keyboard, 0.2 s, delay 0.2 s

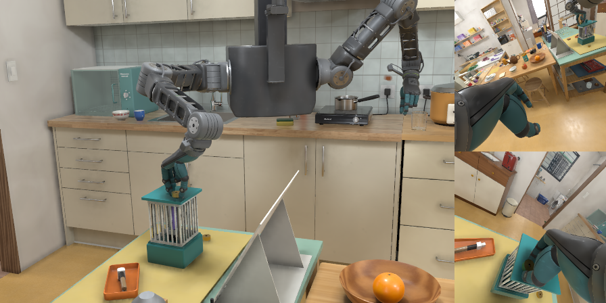R -157 417 1266, 1 100 0, -81 0 59, 10, tips 15 28 124, 15 63 125, 7 44 67, -10 40 59. L 707 312 1916, -17 98 1, 9 0 100, 23, tips 15 -20 124, 15 -73 125, 7 -43 74, -10 -40 66. Base. Camera 644, -1 23 97, 100 3 0

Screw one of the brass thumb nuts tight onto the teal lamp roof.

R> d1 s1 e26 x10 middle 0 0 -1
